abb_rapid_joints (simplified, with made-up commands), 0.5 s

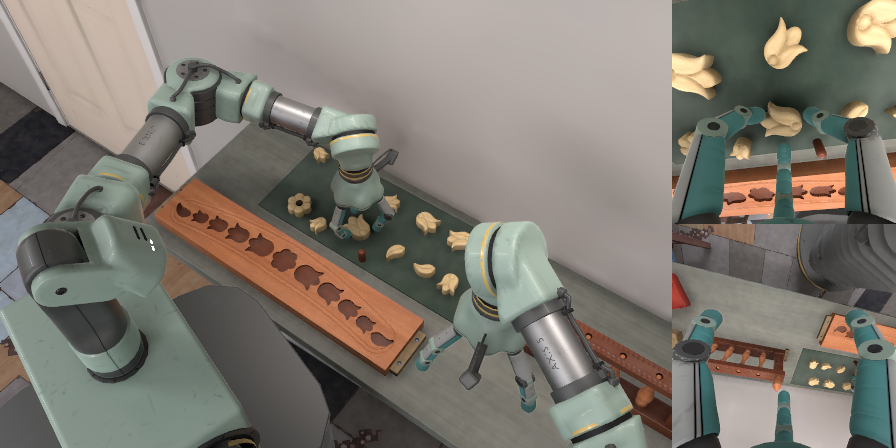R joints 98 42 -75 118 -124 132 120, 414 -183 251, 0 0 -100, 0 100 0, 142, tips 0 -82 147, 71 41 147, -71 41 147. L joints 81 43 -93 100 -129 98 -25, 498 231 34, 0 0 -100, 61 -79 0, 50, tips 0 34 147, 29 -16 147, -29 -16 147. Torso joints 262. Base. Camera 67 -439 1134, 29 51 -81, 82 -57 -7
T_ROB_R: MoveAbsJ [97.7,41.8,-75.2,117.9,-123.8,132.2,120.2], v10, fine, tool0;
T_ROB_R: g_MoveTo 142.1;
T_ROB_R: Set_thumb [0.0,-81.8,146.7];
T_ROB_R: Set_index [70.7,40.8,146.7];
T_ROB_R: Set_middle [-70.7,40.8,146.7];
T_ROB_L: MoveAbsJ [80.8,43.4,-93.4,100.3,-128.6,98.2,-24.5], v10, fine, tool0;
T_ROB_L: g_MoveTo 50.4;
T_ROB_L: Set_thumb [0.0,33.8,146.8];
T_ROB_L: Set_index [28.5,-16.4,146.9];
T_ROB_L: Set_middle [-28.5,-16.4,146.9];
Set_torso [262.1];
Set_base [0.0,0.0,0.0];

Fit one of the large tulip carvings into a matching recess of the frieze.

T_ROB_L: MoveAbsJ [79.7,43.2,-93.5,99.9,-129.1,97.1,-24.1], v20, fine, tool0;
T_ROB_L: g_MoveTo 51.1;
T_ROB_L: Set_index [28.9,-16.5,147.0];
T_ROB_L: Set_middle [-28.9,-16.5,147.0];
